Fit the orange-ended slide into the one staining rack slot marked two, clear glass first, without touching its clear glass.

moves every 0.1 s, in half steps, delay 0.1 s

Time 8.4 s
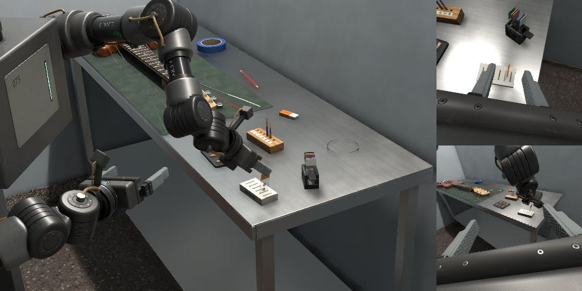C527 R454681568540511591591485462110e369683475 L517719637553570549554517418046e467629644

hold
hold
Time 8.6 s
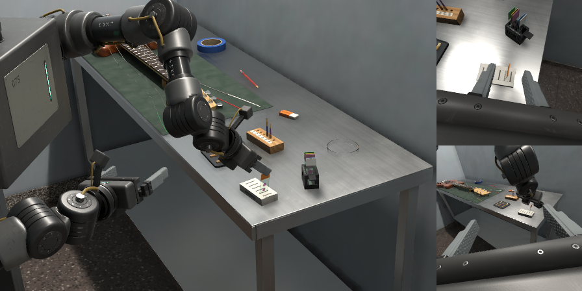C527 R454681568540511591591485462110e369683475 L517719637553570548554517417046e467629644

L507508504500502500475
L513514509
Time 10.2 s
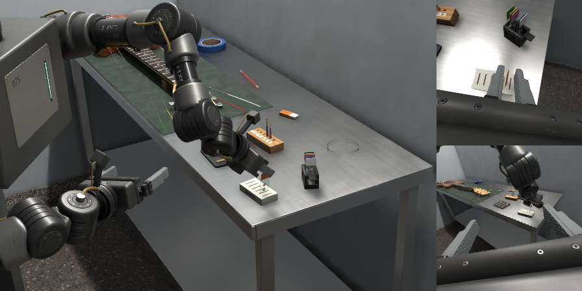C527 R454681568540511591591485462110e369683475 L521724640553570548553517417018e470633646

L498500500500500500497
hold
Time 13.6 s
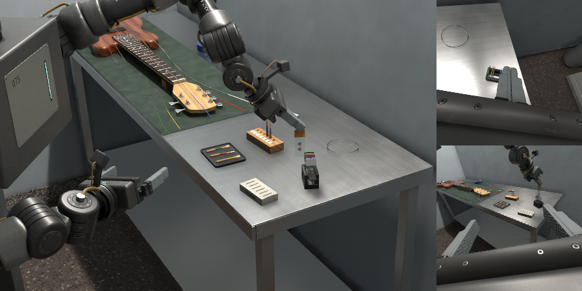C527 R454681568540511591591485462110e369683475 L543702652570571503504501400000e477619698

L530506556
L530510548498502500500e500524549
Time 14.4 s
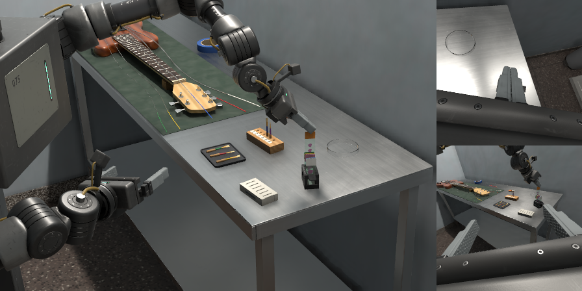C527 R454681568540511591591485462110e369683475 L551709662571571502503500400000e479630710

L500518500
L500514500
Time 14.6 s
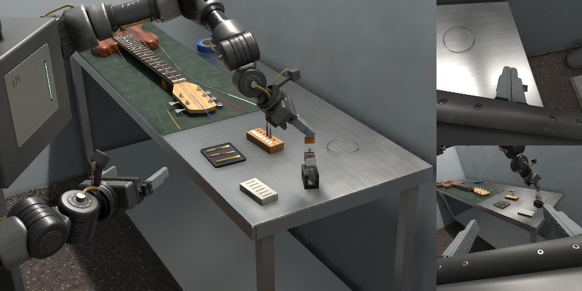C527 R454681568540511591591485462110e369683475 L550712662571571502503500400000e479632710

L498510500
L500508500
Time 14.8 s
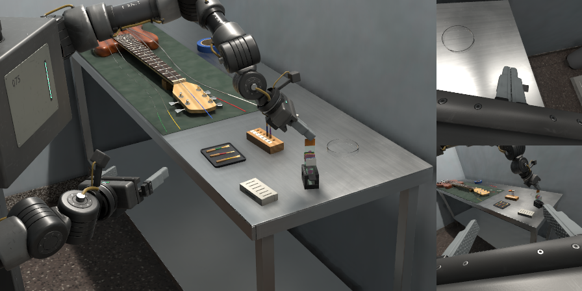C527 R454681568540511591591485462110e369683475 L550714662571571502503500400000e480633710

L500506500
L500506500
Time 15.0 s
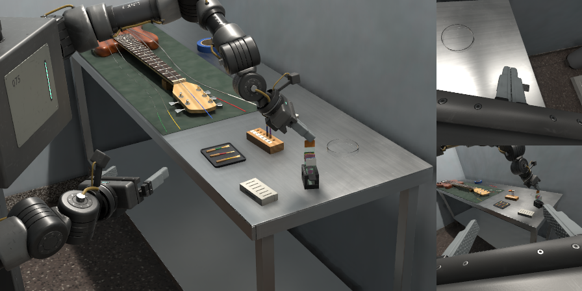C527 R454681568540511591591485462110e369683475 L550715662571571502503500400000e480633710

hold
hold
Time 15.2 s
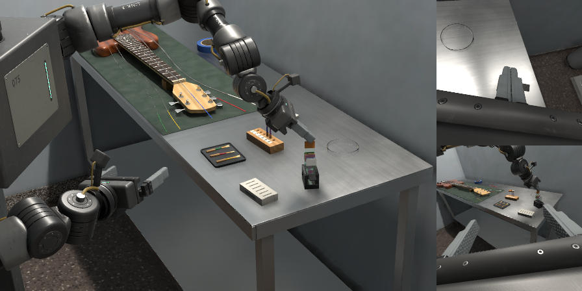C527 R454681568540511591591485462110e369683475 L550715662571571502503500400000e480634710

hold
L500500500
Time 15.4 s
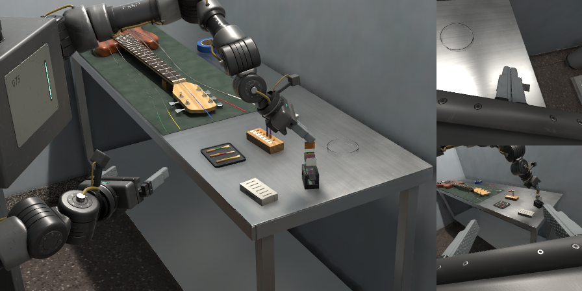C527 R454681568540511591591485462110e369683475 L550716662571571502503500400000e480634710

L500506500
L500514500
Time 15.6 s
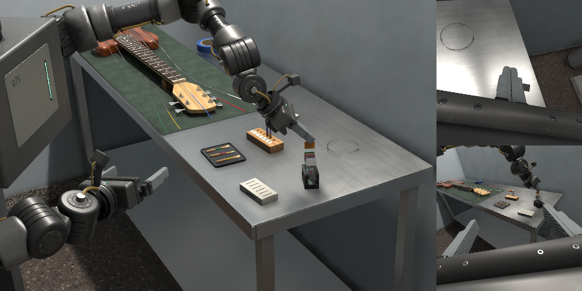C527 R454681568540511591591485462110e369683475 L550716662571571502503500400000e480634710

L500520500
L500524500
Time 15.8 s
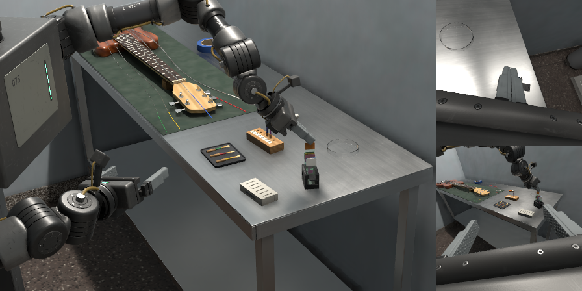C527 R454681568540511591591485462110e369683475 L550717662571571502503500400000e480635710

L500522500
L498520500
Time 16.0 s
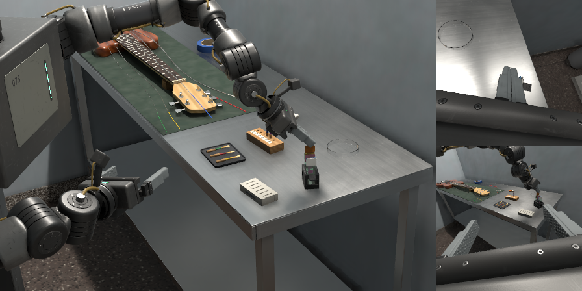C527 R454681568540511591591485462110e369683475 L550719662571571502503500400000e480636710

L498514500
L498512500
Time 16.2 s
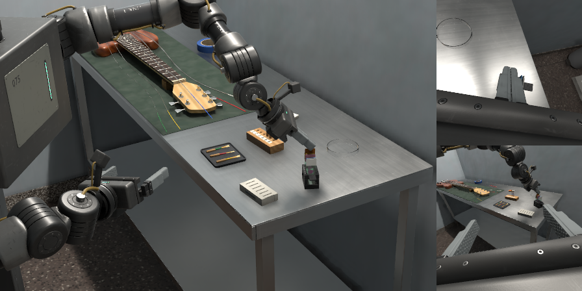C527 R454681568540511591591485462110e369683475 L550721662571571502503500400000e480638709

L500508500
hold
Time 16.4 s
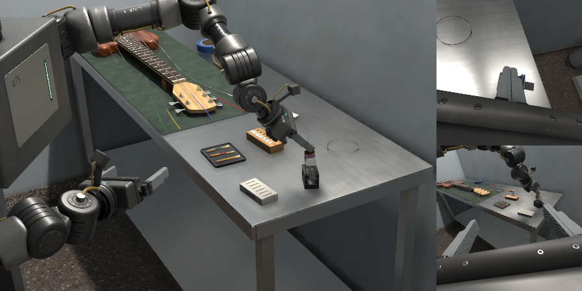C527 R454681568540511591591485462110e369683475 L550722662571571502503500400000e481638709

hold
hold
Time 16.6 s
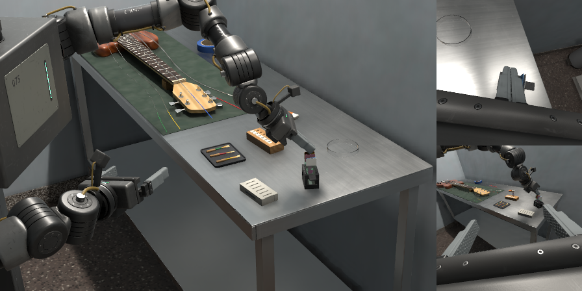C527 R454681568540511591591485462110e369683475 L550723662571571502503500400000e481639709

L500500500500500500528
hold
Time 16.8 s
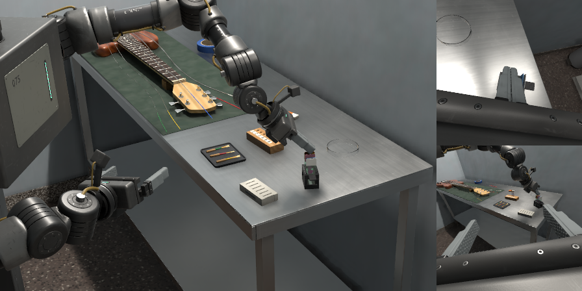C527 R454681568540511591591485462110e369683475 L550723662571571502503500400000e481639709

L500500500
hold
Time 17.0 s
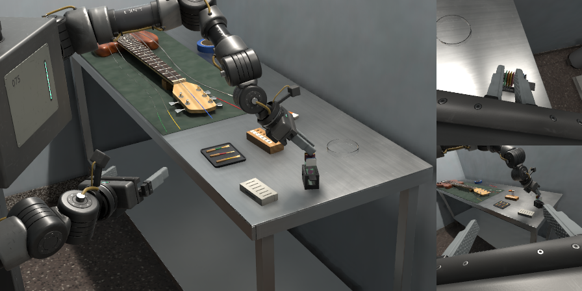C527 R454681568540511591591485462110e369683475 L550723662571571502503500400025e481639709

L500496500
L494476501
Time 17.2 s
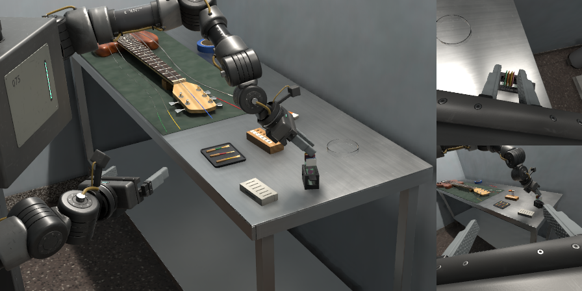C527 R454681568540511591591485462110e369683475 L550723662571571502503500400028e481639709

L488454501
L475430500e490448509
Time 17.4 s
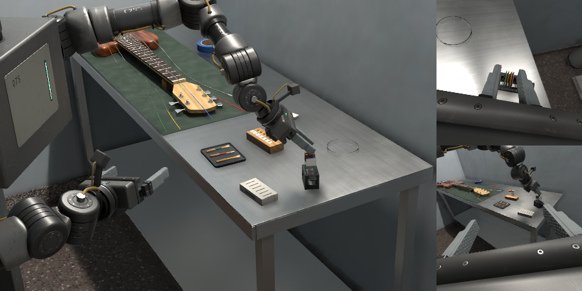C527 R454681568540511591591485462110e369683475 L550720662571571502503500400028e481638709

L465420498e485436508
L460422497e485442508
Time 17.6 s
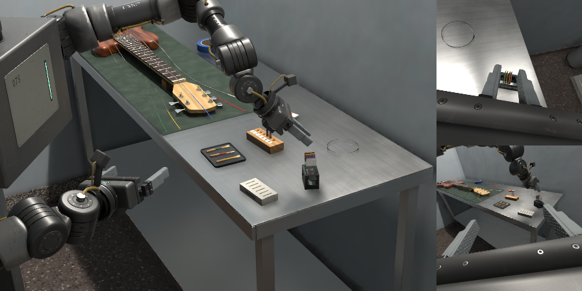C527 R454681568540511591591485462110e369683475 L547713662571571502503500400028e480634711

L465436498e487454505
L480462501
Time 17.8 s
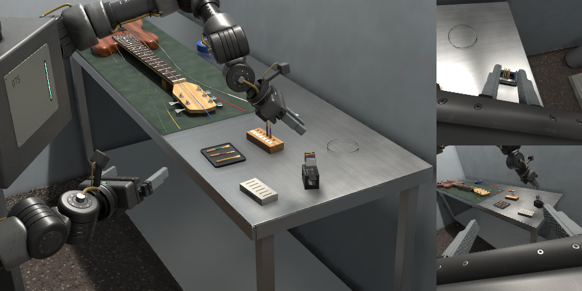C527 R454681568540511591591485462110e369683475 L543706661571570502503500400028e478628712

hold
hold
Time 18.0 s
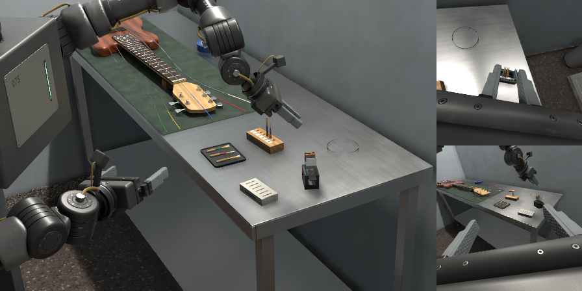C527 R454681568540511591591485462110e369683475 L541702662571571502503500400028e477624712

hold
hold
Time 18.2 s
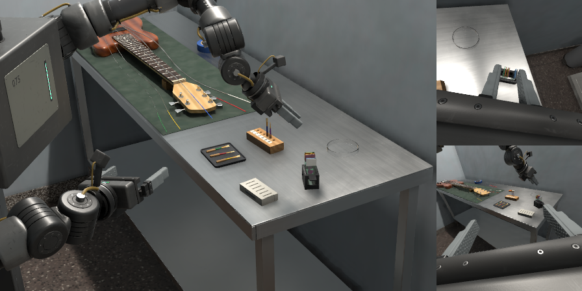C527 R454681568540511591591485462110e369683475 L542703662571571502503500400028e477624712

hold
L498500500
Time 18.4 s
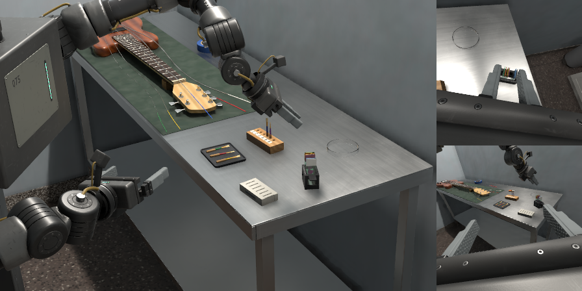C527 R454681568540511591591485462110e369683475 L542703662571571502503500400028e477624712

hold
hold
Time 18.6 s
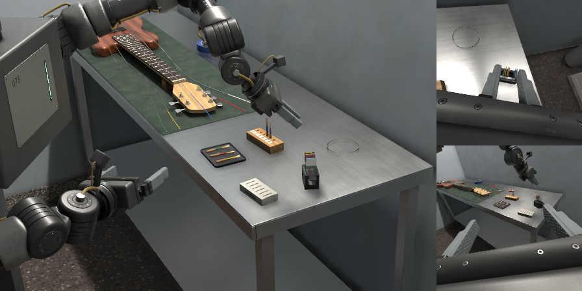C527 R454681568540511591591485462110e369683475 L541703662571571502503500400028e477624712

hold
hold
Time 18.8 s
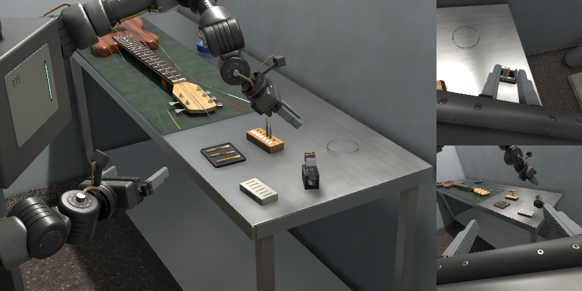C527 R454681568540511591591485462110e369683475 L541703662571571502503500400028e477624712

done
